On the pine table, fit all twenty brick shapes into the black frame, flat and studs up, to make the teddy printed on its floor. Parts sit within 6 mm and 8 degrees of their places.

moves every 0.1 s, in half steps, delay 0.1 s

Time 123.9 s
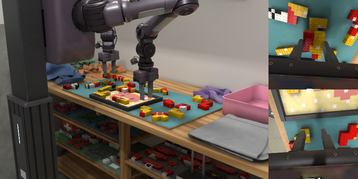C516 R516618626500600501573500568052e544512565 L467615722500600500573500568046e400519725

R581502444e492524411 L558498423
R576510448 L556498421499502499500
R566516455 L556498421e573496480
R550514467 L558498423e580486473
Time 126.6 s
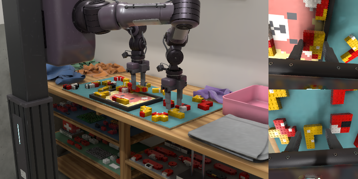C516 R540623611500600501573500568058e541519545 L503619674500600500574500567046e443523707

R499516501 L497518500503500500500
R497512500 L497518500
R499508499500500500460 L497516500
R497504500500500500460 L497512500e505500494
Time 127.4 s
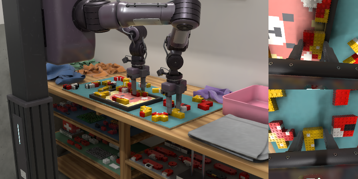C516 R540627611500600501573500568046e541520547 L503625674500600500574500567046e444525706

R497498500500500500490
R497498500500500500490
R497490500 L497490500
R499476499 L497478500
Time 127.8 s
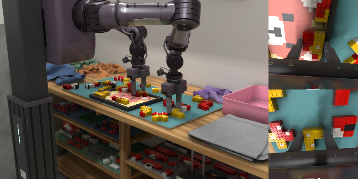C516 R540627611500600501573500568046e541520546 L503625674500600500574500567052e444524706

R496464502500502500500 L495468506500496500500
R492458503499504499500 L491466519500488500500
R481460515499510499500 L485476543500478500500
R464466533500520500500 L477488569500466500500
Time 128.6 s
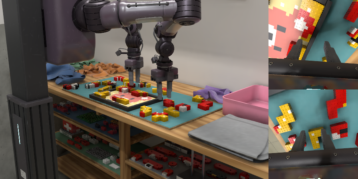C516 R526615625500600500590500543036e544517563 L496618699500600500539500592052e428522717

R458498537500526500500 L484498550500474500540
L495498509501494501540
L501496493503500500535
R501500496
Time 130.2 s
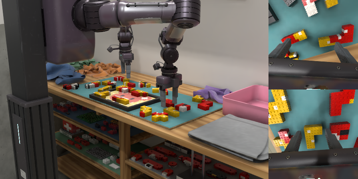C516 R536621616500600500577500564059e542519550 L484619743500600499464501593107e417525722

L484512553501472501500
L486508536503482500500
L492504517501490499500
hold
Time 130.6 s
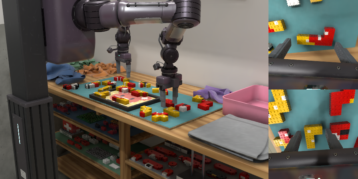C516 R536621616500600500577500564059e542519550 L481621754500600500446500584107e419527721

hold
hold
hold
hold
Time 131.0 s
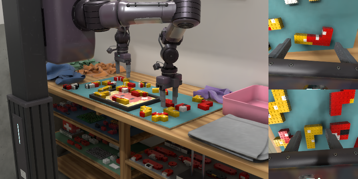C516 R536621616500600500577500564059e542519550 L481621754500600500446500584107e419527721

hold
L498498496
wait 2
L499498499
hold
R499502499
R499508499
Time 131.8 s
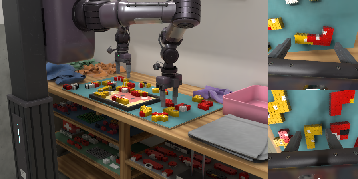C516 R536621616500600500577500564059e542519550 L481621753500600500446500584107e419527721

R499514499
R499516499
R499516499
R499514499
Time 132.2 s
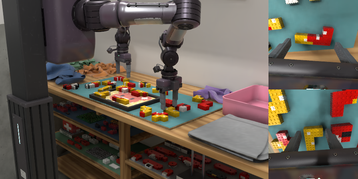C516 R536625616500600500577500564059e543520552 L481621753500600500446500584107e419527721

R500508500
R499504499
R499500499500500500460
R499498499500500500460
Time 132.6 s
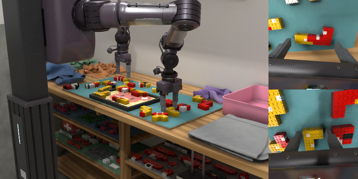C516 R536627616500600500577500564059e543521552 L481621753500600500446500584107e419527721

R499498499500500500460
hold
R499500499500502500460
R499500499501502499490
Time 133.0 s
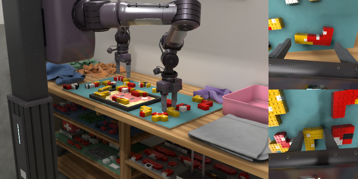C516 R536627616500600500577500564046e543521552 L481621753500600500446500584107e419527721

R499492499500500500490
R499478499500500500490
R497464500
R494456503500502500500e499482501
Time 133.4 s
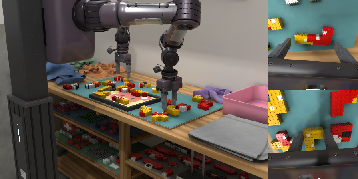C516 R536622616500600500577500563046e542520550 L481621753500600500446500584107e419527721

R482458513500508500500e502480518
R467466530500518500500
R448478550500532500500
R432490565500542500500
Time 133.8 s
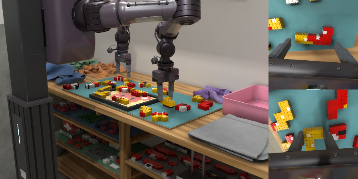C516 R529615623500600500586500551046e544516557 L481621753500600500446500584107e419527721

R421494574500548500500
R418498577500550500500
R418500577500552500500
R418498577500552500500e482500611
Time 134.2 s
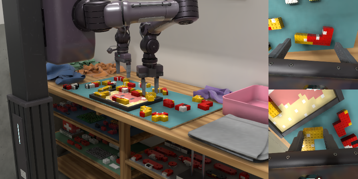C516 R511615640500600499599500516046e544519580 L481621754500600500446500584107e419527721

R419498575501550499500e470490612
R419498575501550499500e462496606 Le514498497
R419498575501552501500e452496602
R421500574501550501500e447492595
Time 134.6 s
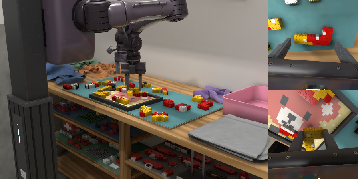C516 R493615658500600500597500477046e535517604 L481621754500600500446500584107e419527721

R421500574500550500500e436494593
R419498575501552499500e431498586
R425504569501548499500e428498575
R432508565503544500500e426506565
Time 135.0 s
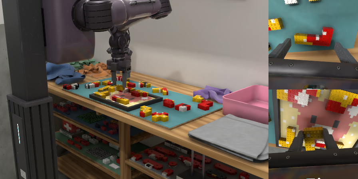C516 R476615675500600499582499442046e519516624 L481621754500600500446500584107e419526721

R444514552501536501500e440522548
R460512537501526501500
R477506519501514501500
hold
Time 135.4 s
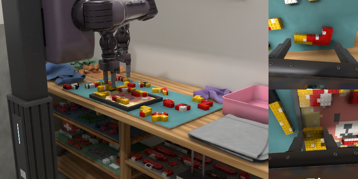C516 R466618684500600500568500427046e510520632 L481621754500600500446500584107e419526721

R499498499501502499500
hold
hold
R503504497 L497504497
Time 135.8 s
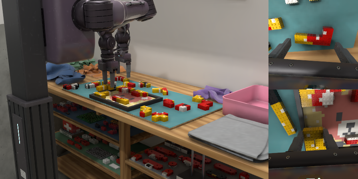C516 R466618684500600500567500426046e509520632 L481621754500600500446500584107e419526721

R503510497500498500500 L497512494
R503514497 L498516493
R500518497 L498516496
R500520497 L499512499
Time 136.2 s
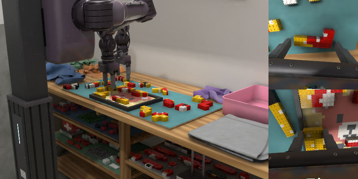C516 R466621684500600500568500427046e509522632 L481625753500600500446500584107e419528721

R500518497 L500510497500500500460
R498512496 L498506496500500500460
R497508497500500500510 L498500496500500500460
R499504499500500500506 L497498497500500500460
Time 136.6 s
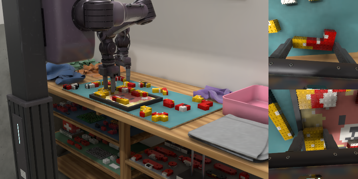C516 R466625684501600500568499426046e508524632 L481627753500600500446500584094e420529720

L498498496500500500490
L500498497501500501490
L500498497501500501490
hold
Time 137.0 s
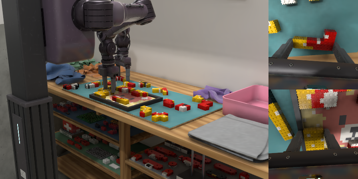C516 R466625684500600500568499426052e508524632 L481627753500600500446500584094e420529720

R500494497 L499494499
R500480497 L499482499
R503466494 L498468496
R514466488500492500500 L498460493500502500500
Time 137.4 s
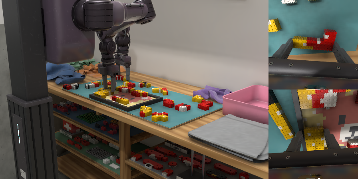C516 R466621684500600500568500427052e509522632 L481624753500600500446500584094e419528721

R526474481500482500500 L498456487500508500500
R550484467500470500500 L499462477500526500500
R572494455500458500500 L499470463500544500500e492466503
R587498444499446501500 L498482446500564500500e490462505
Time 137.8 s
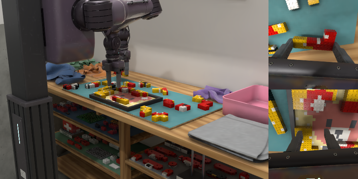C516 R477618678501600500583499444052e518517625 L481616749500600500463500593094e416521722

R599500437499438501506 L497490435500580500500
R601500435501436501500 L496496431500584500500
R601498435500436500500 L496498431500586500500
R601498435500436500500e537464431 L499498431500586500500e504482498
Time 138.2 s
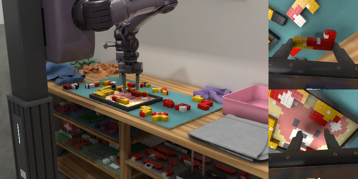C516 R500618664500600500599500489052e531509609 L480615735500600500527500596094e412516723

R601498435500434500500 L496498431499586501500e510480495
R602498437500434500500e535486424 L499496431499586501500e510482493
R601502438500436500500e536510419 L499496431500588500500e515482492
R594510440500442500500e532530421 L499500431500588500500e517484494
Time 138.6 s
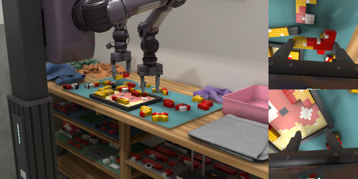C516 R519618652500600500595500532058e537504596 L480615721500600500576500565094e413513723

R581516447500448500500e524532435 L497498432500586500500e519484491
R561514461499460499500e514526456 L497498432499586499500e518484492
R539510473499474499500e509520473 L496498434499586499500e525484488
R518504487499486499500e505514486 L495500432500586500500
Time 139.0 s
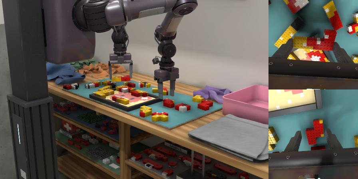C516 R536621642500600500578500563058e543510581 L480615706500600500600500503094e416509721

Re500506503 L496500434500586500500
R500498500 L498508438500580500500
L498514446500570500500
L497514459499552499500
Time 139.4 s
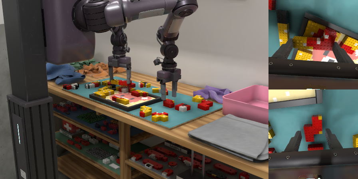C516 R538621641500600499575500566058e543511579 L480616692500600500582500443094e422505718

L496508472499534499500
L497502486500518500500
L498500496
hold
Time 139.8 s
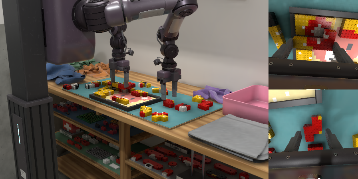C516 R538621641500600499576500566058e543511579 L479618687500600500567500426094e426505716

hold
hold
L497498500
hold
L496498502
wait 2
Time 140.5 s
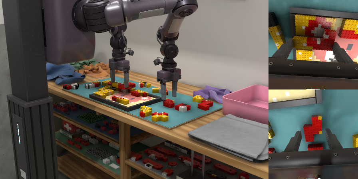C516 R538621641500600499576500566058e543511579 L479618687500600500567500426094e426505716

hold
R496506499 L500504497
R496512499 L500508497
R497520500 L499514499
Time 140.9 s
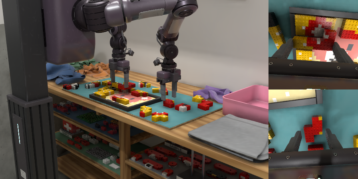C516 R537623641500600499576500566058e543512579 L479619687500600500567500426094e426506716

R499524501 L497518500
R499520499 L497520500
R499512499503500500460 L499520499
R499506499503500500460 L499514499
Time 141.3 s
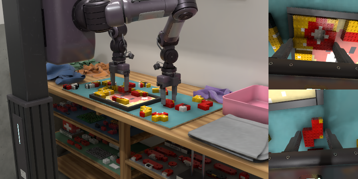C516 R537627641500600500576500566058e543514580 L479623687500600500567500426094e427508716

R497502497500500500460 L499508499500500500510
L499502501500500500506
R499498499500500500460
R499498499500500500490
